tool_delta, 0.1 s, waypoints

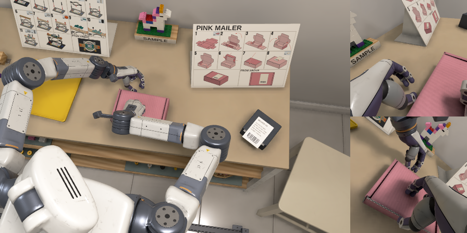R -174 1248 471, -1 100 -4, 21 4 98, 56, tips 15 11 124, 23 81 126, 6 83 125, -10 41 66, -22 39 59. L -161 1283 619, 34 87 -37, -74 0 -68, 20, tips 15 -29 124, 24 -64 126, 6 -64 125, -10 -40 66, -22 -40 60. Base. Camera 1330, 0 94 35, 100 0 0

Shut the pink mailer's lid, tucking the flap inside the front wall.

R499501503501500500504t500500500i501507500m500501500r500500499l501500501 L498499501500500500501t500501501r500500500l500500500 B500500500
